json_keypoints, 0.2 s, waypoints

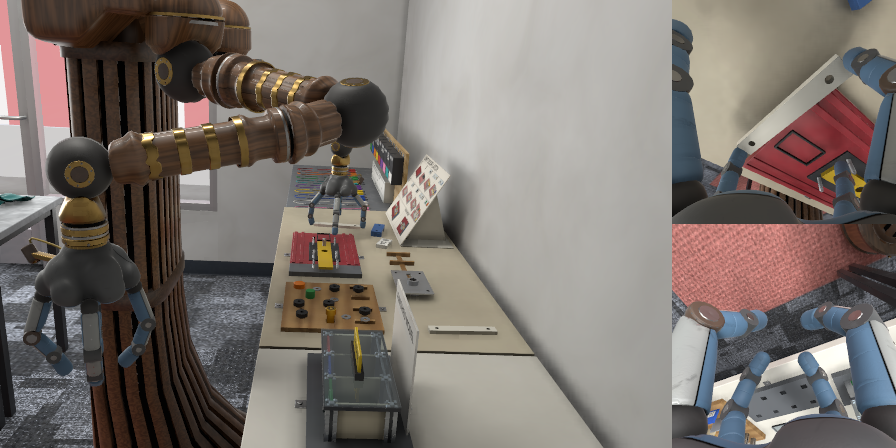R 48 -719 199, 0 0 -100, 94 34 0, 60, tips 0 -40 179, 40 0 179, 0 40 179, -40 0 179. L 450 518 53, 0 0 -100, 100 -9 0, 165, tips 0 94 179, 124 0 174, 0 -90 179, -123 0 173. Base. Camera 349 -1459 644, 5 96 -29, 100 -3 5
{"right": {"points": [47.5, -719.4, 319.3, 10.2, -733.1, 199.3, 85.2, -705.7, 199.4], "thumb": [0.0, -39.8, 178.7], "index": [39.6, 0.0, 178.8], "middle": [0.0, 39.6, 178.7], "ring": [-39.7, 0.0, 178.8]}, "left": {"points": [449.9, 518.2, 173.1, 541.6, 510.3, 52.9, 357.8, 526.4, 53.2], "thumb": [0.0, 93.9, 179.2], "index": [124.1, 0.2, 173.5], "middle": [-0.3, -90.2, 179.3], "ring": [-123.4, -0.5, 173.3]}, "base": [0.0, 0.0, 0.000]}

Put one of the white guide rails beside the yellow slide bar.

{"right": {"points": [47.4, -719.8, 319.1, 10.2, -733.4, 199.1, 85.0, -706.0, 199.2], "thumb": [0.0, -39.4, 179.0], "index": [39.6, 0.0, 179.4], "middle": [0.0, 39.6, 179.4], "ring": [-39.6, 0.0, 179.4]}, "left": {"points": [449.5, 490.5, 187.4, 531.4, 468.7, 67.2, 367.2, 512.7, 67.6], "thumb": [0.0, 81.2, 180.4], "index": [120.5, 0.2, 175.7], "middle": [-0.3, -72.5, 180.2], "ring": [-116.9, -0.5, 175.8]}, "base": [0.0, 0.1, 0.000]}
